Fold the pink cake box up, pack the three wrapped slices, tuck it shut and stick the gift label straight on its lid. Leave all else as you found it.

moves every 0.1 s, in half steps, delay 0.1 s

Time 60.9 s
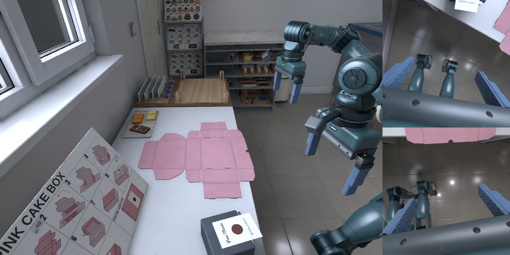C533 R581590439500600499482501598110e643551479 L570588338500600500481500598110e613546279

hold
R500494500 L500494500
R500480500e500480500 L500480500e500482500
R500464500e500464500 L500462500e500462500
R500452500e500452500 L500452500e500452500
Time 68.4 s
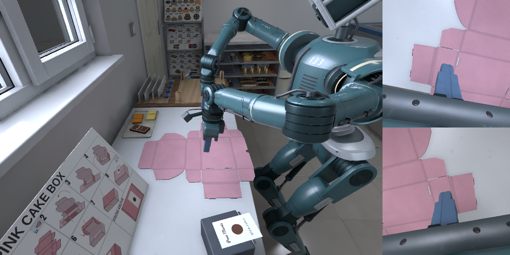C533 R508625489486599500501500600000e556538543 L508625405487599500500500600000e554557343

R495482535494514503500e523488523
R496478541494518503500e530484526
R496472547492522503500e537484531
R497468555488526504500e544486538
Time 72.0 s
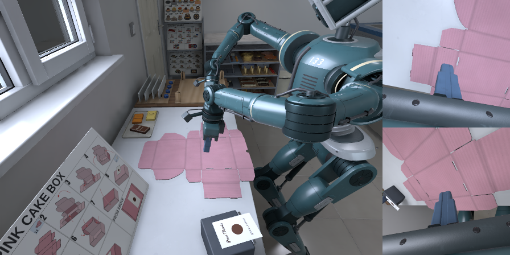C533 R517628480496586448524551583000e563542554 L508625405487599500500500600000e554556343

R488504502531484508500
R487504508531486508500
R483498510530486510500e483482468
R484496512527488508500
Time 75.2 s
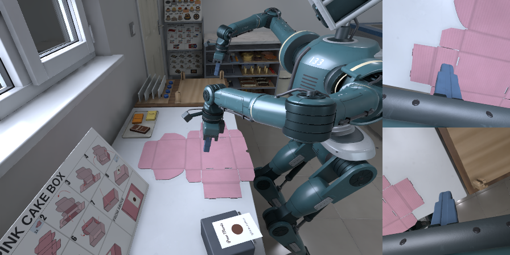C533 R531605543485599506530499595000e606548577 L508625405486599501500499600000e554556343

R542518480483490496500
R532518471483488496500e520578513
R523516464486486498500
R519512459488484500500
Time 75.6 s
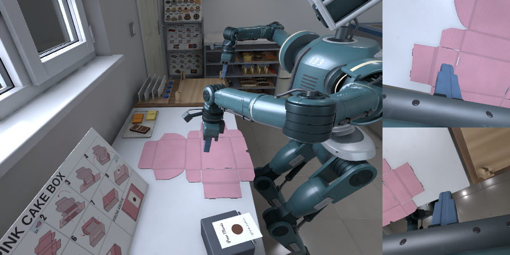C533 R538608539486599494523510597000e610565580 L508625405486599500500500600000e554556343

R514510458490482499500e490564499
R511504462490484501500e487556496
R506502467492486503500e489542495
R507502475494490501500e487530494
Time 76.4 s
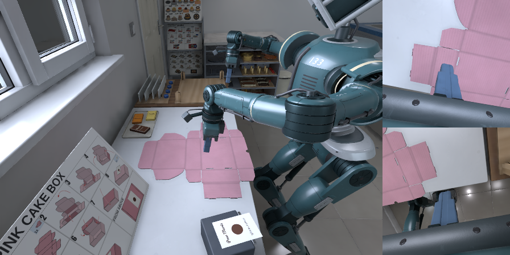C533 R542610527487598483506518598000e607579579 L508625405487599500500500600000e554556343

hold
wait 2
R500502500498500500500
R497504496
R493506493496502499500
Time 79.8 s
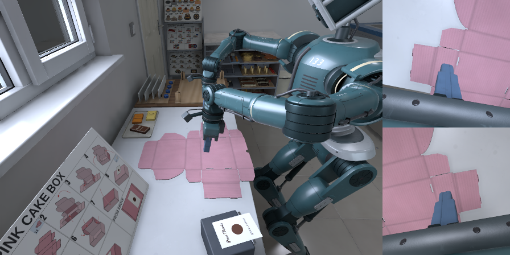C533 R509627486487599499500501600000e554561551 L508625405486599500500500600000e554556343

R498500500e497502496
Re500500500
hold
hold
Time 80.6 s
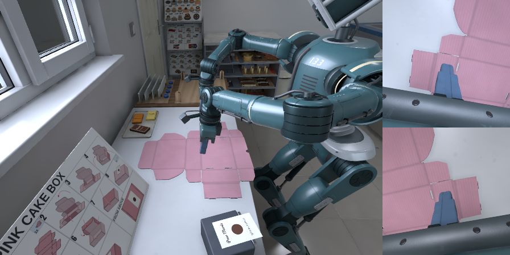C533 R502630487481598500500500600000e553563549 L501629404481598500500500600000e553558344

R406544509499498520500 L407546486501500520500
R402544509501498520500 L405546487501500522500
R402544509501500522500 L405546487501500522500
R403544511501500522500 L405546487499500522500e478530533
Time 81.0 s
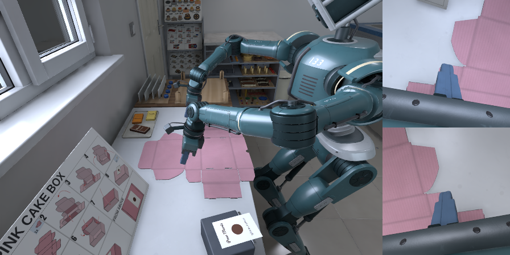C533 R484638488469595500500500600000e550568545 L484637401469595500500500600000e550564348

R408548509501500522500 L410550488499500520500
R418554507499500520500 L418554491501500520500
R444558502500498514500 L445558495502500514500
R472552500 L474554502501500508500
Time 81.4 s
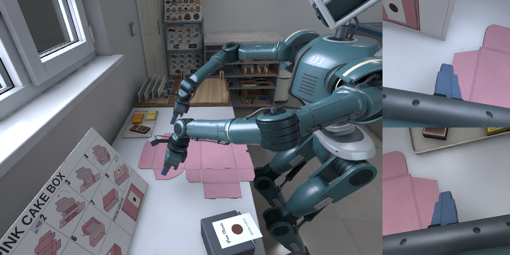C533 R465650490456590500500500600000e545577535 L465650399456590500500500600000e545573357

R493540495 L492542503
R501530496 L499530504
R499522496 L501522504
R500522498 L501520504
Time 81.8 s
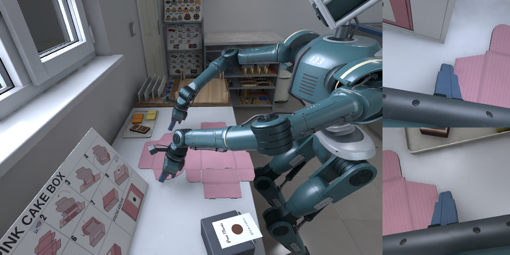C533 R465656489455589500499500600000e545580533 L464656400455589500500500600000e545577359

R501516492 L499516510
R500510484 L500508518
R502510482 L499504520
R502510482
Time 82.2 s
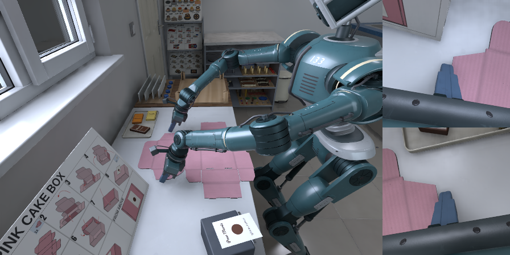C533 R464658489455589501500499600000e544581531 L464658402454589500500500600000e544579362

L499504506
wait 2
L499500504
L499496504
L499486506502502500500
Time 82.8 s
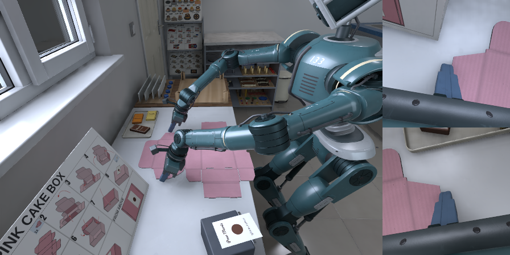C533 R464658488455589502500498600000e544581531 L464658402454589499500500600000e544579362

L499476508506504499500
L498470512510506501500
L498468518514508500500
L498468527518508500500
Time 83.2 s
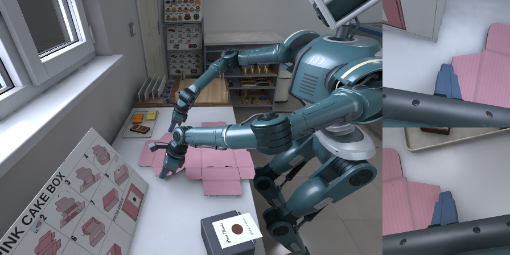C533 R464658488455589502500498600000e544581531 L464653403455589505503496600000e545576359

L499468536518508500500
L499472549514506500500
L499480555
L501496564498500500500
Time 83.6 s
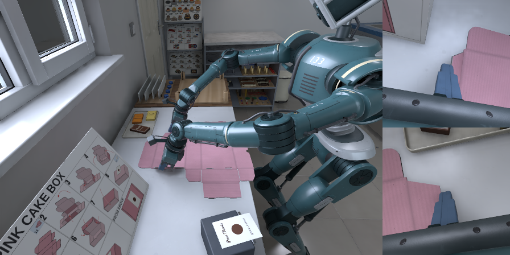C533 R464658488454589502500498600000e544581530 L464646410455588514506487599000e544575359

L502514570492498499500
L501528564492496499500
L499532551492496499500
L501540534
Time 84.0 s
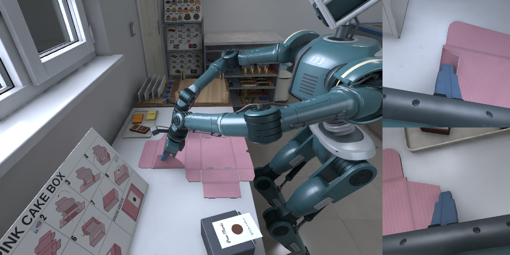C533 R464658488454589502500498600000e544581531 L464650423454589508503493600000e541576371

L499540524
L500536512
L499528504
R500508488 L500518500
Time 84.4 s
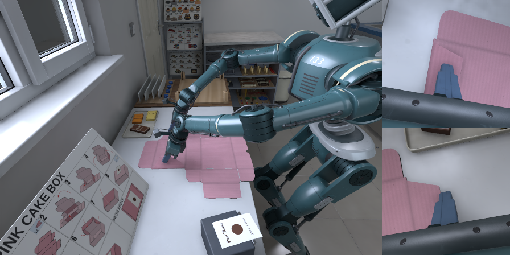C533 R464658488454589501500499600000e544581530 L464656426455589507503494600000e540580376

R502506484
hold
hold
L500510500
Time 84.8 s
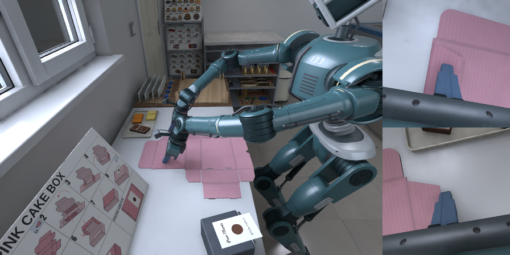C533 R464658488455589502500498600000e544581530 L464656426454589507503494600000e540580376

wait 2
R500502486
R500496486
R500488486494498501500
R500478486492496501500
R500472482488494500500
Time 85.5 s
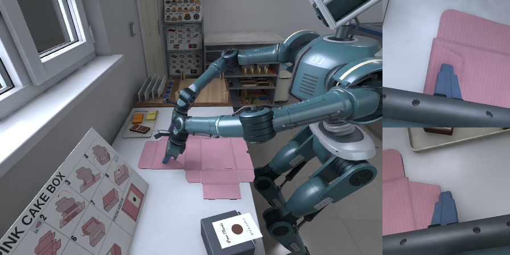C533 R465656487454589500500499600000e544581530 L464656426454589506503494600000e540580376

R499468478484492498500 L501510504500500500500
R500466470482492500500
R499468464482492500500
R499474452486492500500
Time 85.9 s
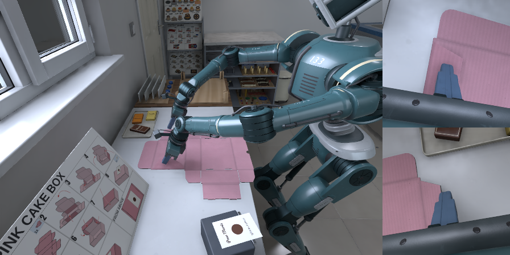C533 R464650484455589490496509600000e545579534 L464656426454589506503495600000e540580376

R500482441494496499500
R501496431502500500500
R500516427506502499500
R499526437508504499500
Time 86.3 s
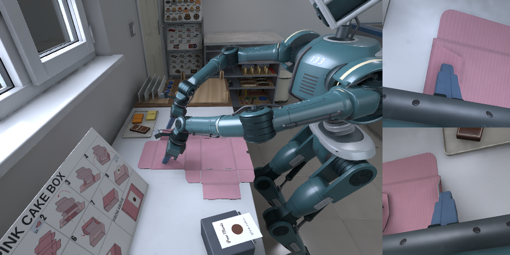C533 R464647472455588489495510599000e542578527 L464656426454588506503495600000e540580376

R501532447508504499500
R503540461506502499500
R501540476
R500536488
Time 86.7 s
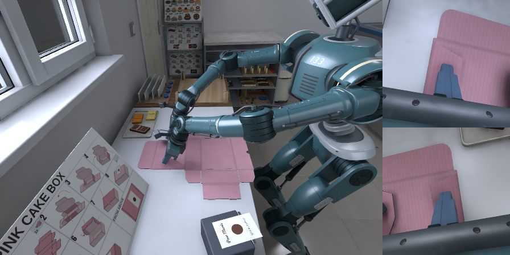C533 R465652463455589493497506600000e540580518 L464656426454588506503495600000e540580376

R501528496
R500520500
hold
hold
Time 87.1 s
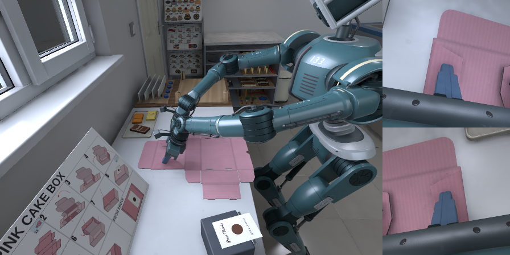C533 R465656462454589493497506600000e540583516 L464656426454588506503495600000e540580376

R501488504502502498500 L500486502
R503460506504504497500 L502458500500502498500
R512432511504504497500 L509428489497500496500
R529424518503504495500 L523420479495500495500
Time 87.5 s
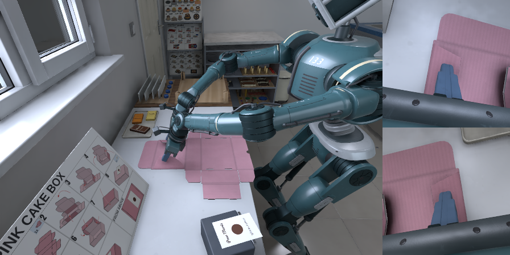C533 R466649464456589496499504600000e540578518 L465649425455589506503495600000e540576373

R555444535505504491500 L549442463495500491500
R575472548504504487500 L574472449494498487500e517458431
R583494559504502483500 L582494434494498485500
R580506568504502483500 L577504427496498484500
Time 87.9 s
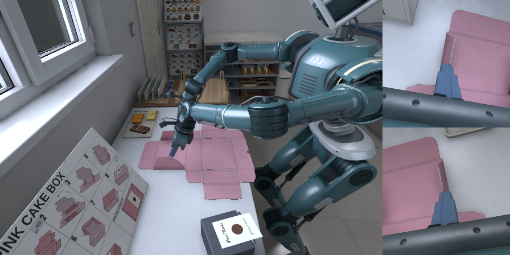C533 R477641471461592499501502600000e542572528 L476641418461592502502499600000e542568364

R569516577502502486500 L566518420498498484500
R562526580500500486500 L559528417498498486500
R553538576500500486500 L550538422498500488500
R545548564500500488500 L543546433501500490500
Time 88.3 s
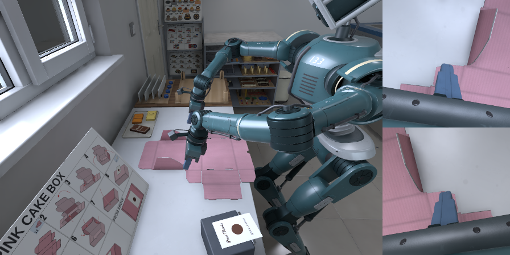C533 R491645487470596500501500600000e549571543 L490645401470595500501500600000e549566349

R527552537 L527552460501500492500
R512550513 L510550486
R502538498e492510489 L500540502
R500528498 L499528504e490508514
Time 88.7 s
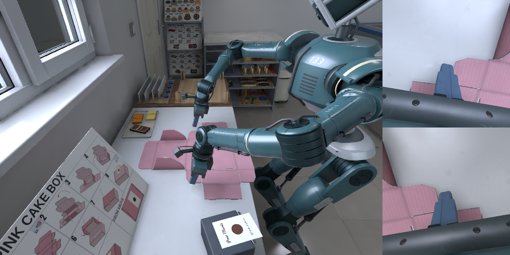C533 R496656493474597500502500600000e553575549 L494656395474597501502500600000e553572343

R499520496 L501520504e491504511
R501518494 L499516506
R500510488 L500512512
R500510482 L501506520
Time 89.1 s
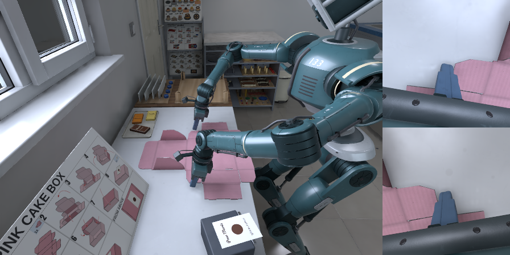C533 R496658492474597501502499600000e552577547 L494659396474597500501500600000e552572345

R500510482 L500504518
hold
hold
L501498506
L499490506
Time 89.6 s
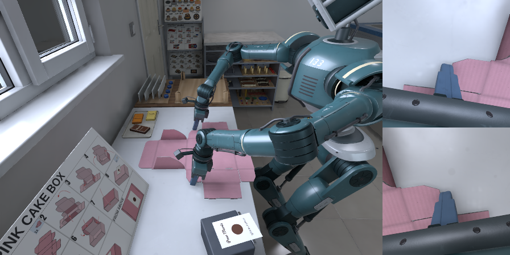C533 R496658491474597502502499600000e551577546 L494659397474597500501500600000e551573346

L499480508504502499500
L499472510508504501500
L498466516514504500500
L499462522518504500500
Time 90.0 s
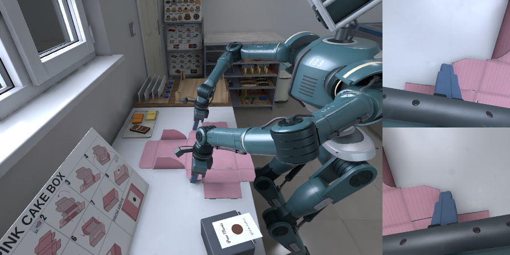C533 R496658491474597502502499600000e551577546 L494654398474596503503497600000e552571344

L498462531520504499500
L499466540520506499500
L499474555
L501484564502502500500
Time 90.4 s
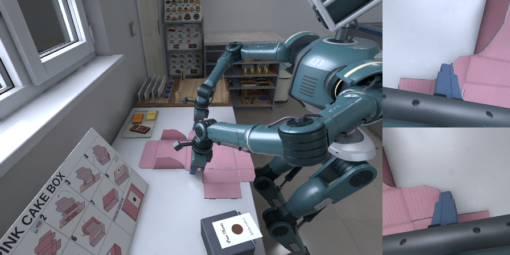C533 R496658491474597502502498600000e551577546 L494646404474595516505485599000e553569343

L502510572494498499500
L501526566490496499500
L502538556490498499500
L500538544490498501500
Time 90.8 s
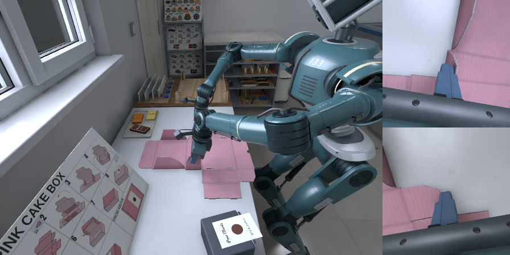C533 R496658491474597502502499600000e551577546 L495648416475596512504489599000e547570352

L500538528
L501536520
L499530510
L498522502
